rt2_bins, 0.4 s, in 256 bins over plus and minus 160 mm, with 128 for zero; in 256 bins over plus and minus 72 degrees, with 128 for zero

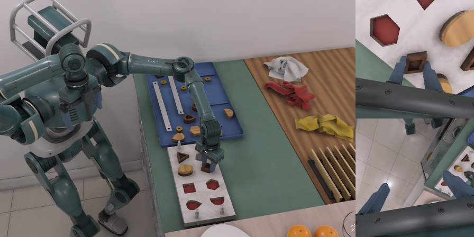R 325 -136 443, 0 0 -100, 0 100 0, 110. L 571 219 46, 0 0 -100, -99 13 0, 34. Base. Camera 1082 -656 1239, -44 58 -68, 79 61 0

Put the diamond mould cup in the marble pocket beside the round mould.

0 128 128 128 128 128 128 0 128 128 126 128 128 128 200 128 128 128
